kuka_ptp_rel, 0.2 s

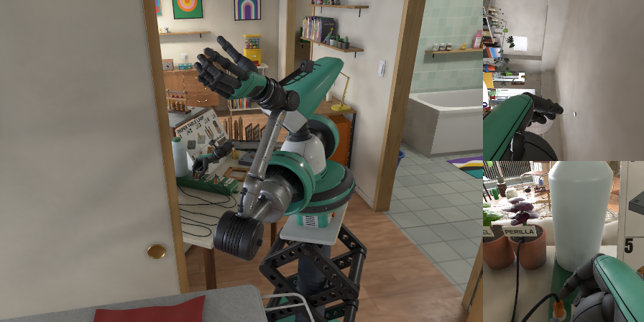R joints 46 52 -42 83 69 -39 42, 643 -261 75, 16 59 -79, 97 -25 0, 16, tips 15 25 124, 15 68 125, 7 43 74, -10 41 66, -22 39 59. L joints 45 89 59 132 26 -101 139, 107 465 801, 66 25 71, 24 -96 11, 96, tips 15 12 123, 21 -106 124, 4 -106 125, -13 -107 122, -28 -104 102. Torso joints 238. Base. Camera -237 1106 891, 38 -82 -42, -91 -41 -3

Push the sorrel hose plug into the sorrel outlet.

R: PTP_REL {A1 -0.46, A2 0.32, A3 0.08, A4 0.72, A5 -0.90, A6 0.86, A7 0.44}
R: GRIP(15.5)
